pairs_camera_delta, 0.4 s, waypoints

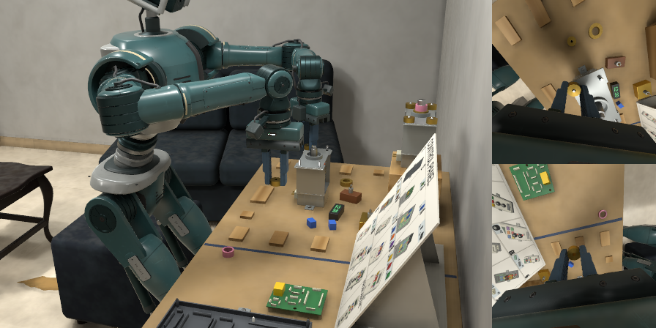R 63 31 1190, 4 93 37, -96 -7 28, 22. L 170 -53 1518, 3 93 37, 56 29 -78, 23. Base. Camera 649, -3 -93 -37

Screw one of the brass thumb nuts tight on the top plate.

R: position x=+1 y=+0 z=+0 rotation rx=+0.3 ry=-0.4 rz=+0.0 grip=-22 | L: position x=+0 y=+0 z=-1 rotation rx=+1.7 ry=+47.9 rz=+19.9 grip=-23 | base forward=+0 left=+0 turn_left=+0.0
